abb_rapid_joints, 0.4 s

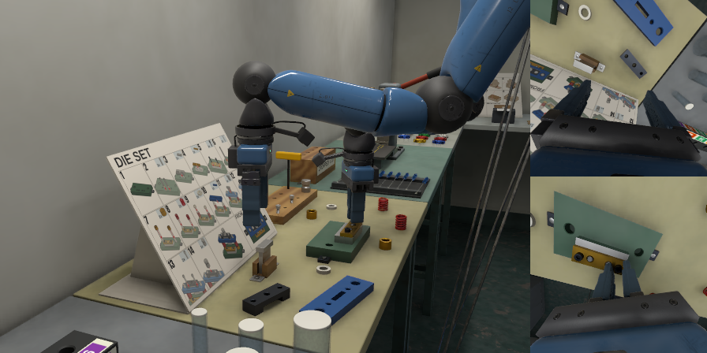R joints -35 0 93 0 -93 -158, 373 -8 66, 0 0 -100, 23 -97 0, 18. L joints 7 22 81 0 -103 -7, 565 271 162, 0 0 -100, 0 100 0, 94. Torso joints 807. Base. Camera 440 1158 450, 12 -96 -25, -99 -12 0
T_ROB_R: MoveAbsJ [-35.4,0.4,92.8,-0.2,-93.3,-157.8], vmax, fine, tool0;
T_ROB_R: g_MoveTo 18.3;
T_ROB_L: MoveAbsJ [6.6,22.1,81.2,0.0,-103.3,-6.6], vmax, fine, tool0;
T_ROB_L: g_MoveTo 94.0;
Set_torso [806.8];
Set_base [0.0,0.0,0.0];

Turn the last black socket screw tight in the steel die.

T_ROB_R: MoveAbsJ [-35.4,0.4,92.8,-0.1,-93.3,-144.2], vmax, fine, tool0;
T_ROB_R: g_MoveTo 1.7;
T_ROB_L: MoveAbsJ [6.5,22.1,81.2,0.0,-103.3,-6.5], vmax, fine, tool0;
Set_base [0.1,0.0,0.0];
